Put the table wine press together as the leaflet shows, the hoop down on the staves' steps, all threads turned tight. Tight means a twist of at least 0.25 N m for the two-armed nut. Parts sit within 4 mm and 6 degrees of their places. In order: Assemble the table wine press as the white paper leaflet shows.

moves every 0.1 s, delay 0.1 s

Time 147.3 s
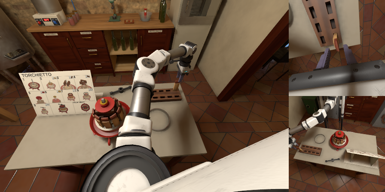C551 R562640403499600500494500600037e500571340

R500507500
R500502500
hold
hold
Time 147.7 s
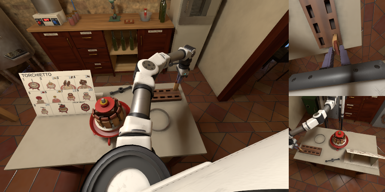C551 R563644403499600500494500600010e500573340

hold
hold
R500489500
R499477500
R496465499500502499500
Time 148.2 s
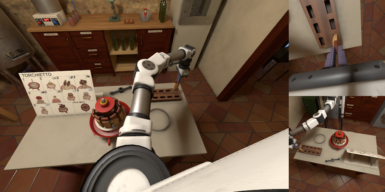C551 R562641403500600500493500600008e499571340

R489460496500505500500
R473463492500512500500
R457472488500518500500
R445482487499523500500
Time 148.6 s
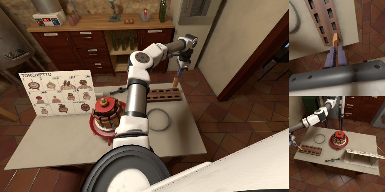C551 R554626401500600501506499600008e485561338

R440489486499527500500
R438493485499529500500
R437495484499531500500
R437496484499532500500e444502477
